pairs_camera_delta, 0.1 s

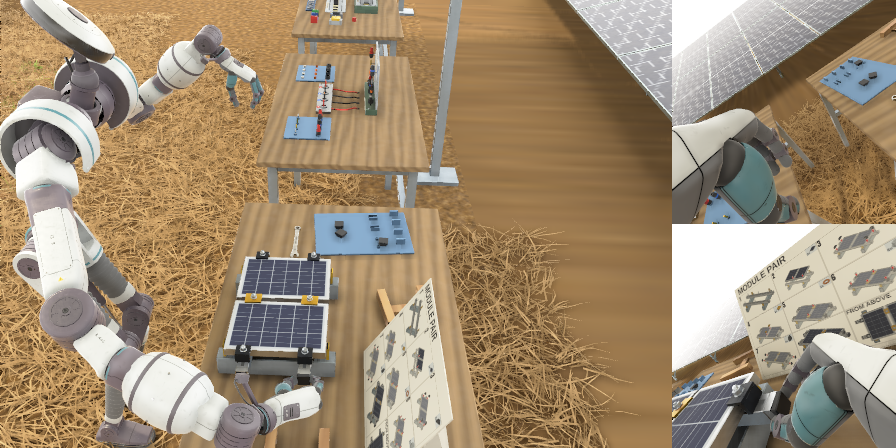R -77 377 1506, 4 -14 99, 100 4 -4, 12, tips 21 35 152, 24 79 155, 9 56 79. L -335 -446 2310, -2 82 57, -100 -3 1, 40, tips 21 -28 153, 33 -89 155, 9 -88 155. Base. Camera 1232, 2 -83 -56

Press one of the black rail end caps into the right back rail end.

R: position x=+1 y=-7 z=+11 rotation rx=+0.1 ry=-0.3 rz=-0.4 grip=-12 thumb thumb_x=+6 thumb_y=+39 thumb_z=-16 index index_x=+6 index_y=-39 index_z=-18 middle middle_x=+0 middle_y=+0 middle_z=+0 | L: position x=+0 y=+0 z=+2 rotation rx=-0.1 ry=+0.0 rz=+0.0 grip=-1 thumb thumb_x=+0 thumb_y=+0 thumb_z=+0 index index_x=+0 index_y=+0 index_z=+0 | base forward=+0 left=+0 turn_left=+0.0
